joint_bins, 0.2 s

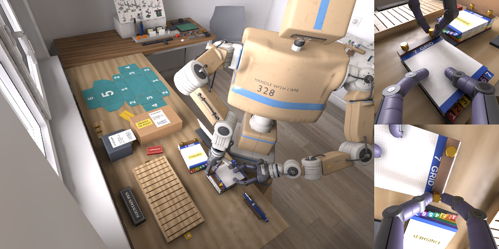R joints 105 18 -131 105 -52 2 -156, 370 -204 58, 1 -1 -100, 86 -52 1, 10, tips 0 -13 145, 0 13 146. L joints 43 17 -75 86 -29 -6 129, 349 -94 45, 10 -87 -49, -99 -11 0, 24, tips 0 21 146, 0 -20 147. Torso joints 432. Base. Camera 926 -235 914, -68 -13 -72, -25 96 7

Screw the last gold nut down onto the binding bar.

126 129 131 127 124 127 149 0 128 129 127 128 126 127 128 128 128 128 128 128 128 55 128 128 128 128 128 128 128 128 128 128
